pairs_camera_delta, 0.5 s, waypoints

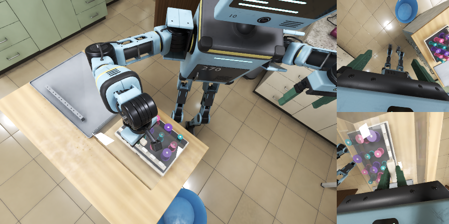R -102 93 609, -14 47 87, -62 64 -45, 18. L 417 -30 542, -13 46 88, -99 -7 -11, 110. Base. Camera 1692, 13 -46 -88

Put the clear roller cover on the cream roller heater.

R: position x=+51 y=-51 z=+41 rotation rx=+0.3 ry=+0.2 rz=-0.2 grip=-10 | L: position x=+0 y=+0 z=+1 | base forward=+0 left=+0 turn_left=+0.0
